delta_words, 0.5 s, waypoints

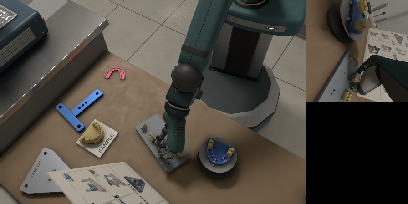R -50 765 306, -58 82 -1, 21 13 -97, 10, tips 15 29 124, 16 64 125, 6 43 74. Camera 797, -8 85 52, 100 9 0

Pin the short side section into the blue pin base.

R down 2 tipaway 0 close 5t500504500i500496500m500500500
